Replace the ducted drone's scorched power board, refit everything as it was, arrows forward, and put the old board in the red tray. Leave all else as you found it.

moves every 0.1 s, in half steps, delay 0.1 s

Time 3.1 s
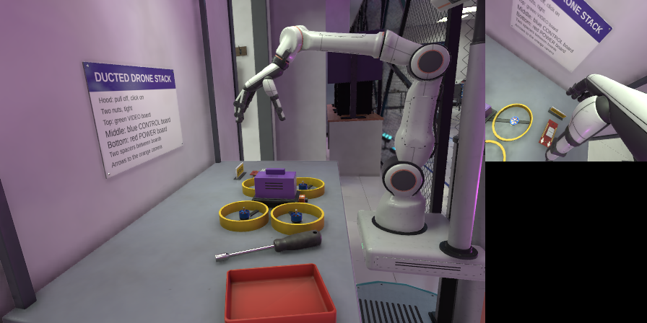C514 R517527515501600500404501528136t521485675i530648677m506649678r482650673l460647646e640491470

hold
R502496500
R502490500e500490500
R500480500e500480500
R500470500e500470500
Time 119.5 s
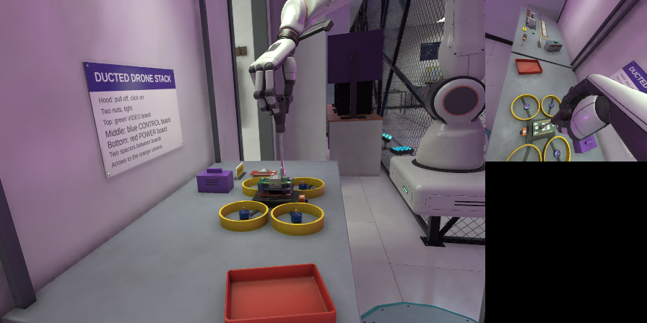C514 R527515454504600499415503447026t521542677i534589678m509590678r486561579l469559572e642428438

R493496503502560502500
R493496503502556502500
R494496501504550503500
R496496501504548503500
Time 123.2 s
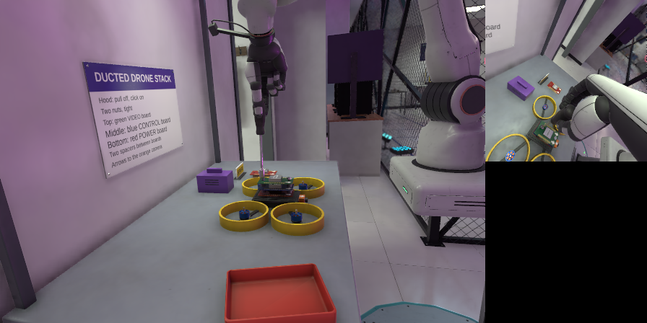C514 R513516459497600498518502598026t520542676i534589678m509590678r486561579l469559572e615431437

hold
R504500503
R505500503t502516496
R505502503
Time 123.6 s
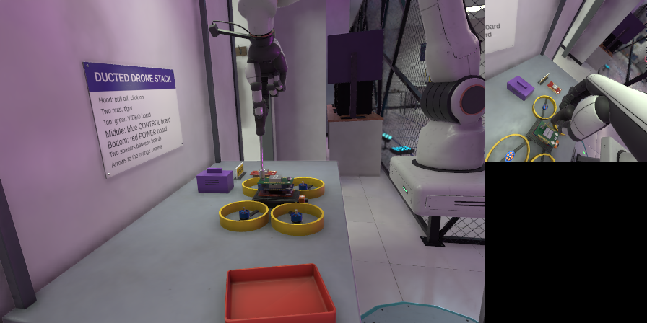C514 R514516459497600498518502598026t520542677i534589678m509590678r486561579l469559572e615431437

R504504503
R502506502
R502504500
hold
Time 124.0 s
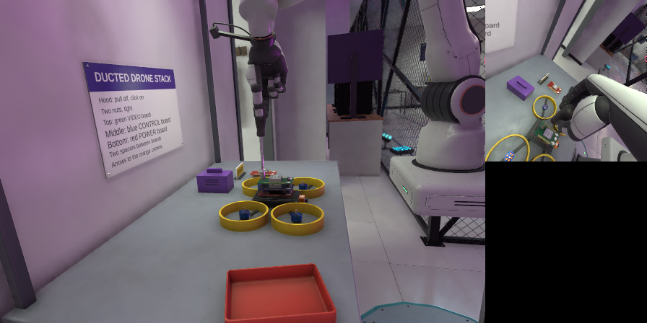C514 R514517459497600498518502598026t521542677i534589678m509590678r486561579l469559572e615431437

hold
hold
R502500500
R502496500
R502494500
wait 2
R504496503
hold
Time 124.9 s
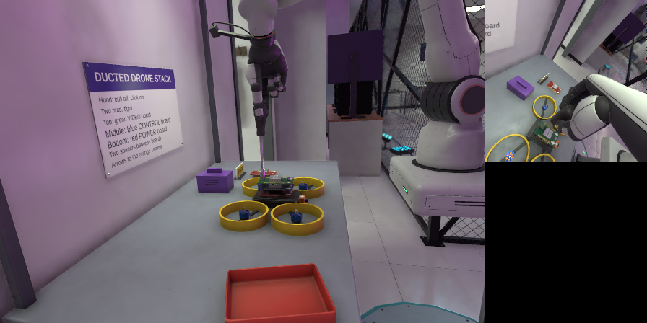C514 R514517459497600498518502598026t521542677i534589678m509590678r486561579l469559572e615431437

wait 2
R502498500
Rt503517495
hold
R502498500
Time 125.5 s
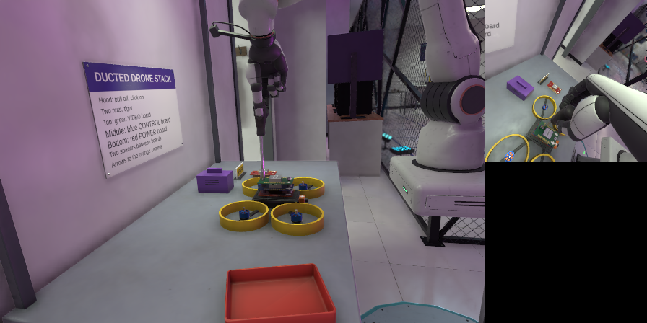C514 R514516459497600498518502598026t521542677i534589678m509590678r486561579l469559572e615431437

R502500500
R502502500
R504504501
R504502501
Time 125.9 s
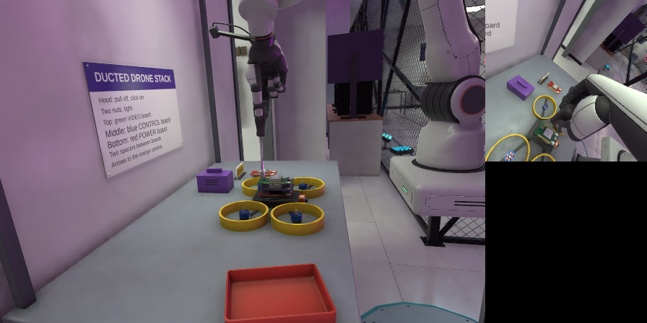C514 R514517459497600498518502598026t522542676i534589678m509590678r486561579l469559572e615431437

R504502501
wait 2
R502498500
R502496500
R502494500
hold
Rt501516495
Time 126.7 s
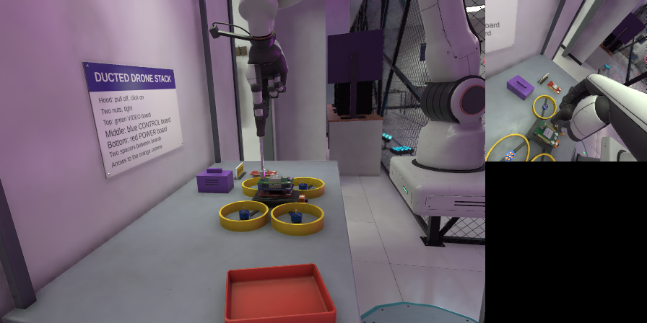C514 R514517459497600498518502598026t522542676i534589678m509590678r486561579l469559572e615431437

R504496503
hold
hold
hold
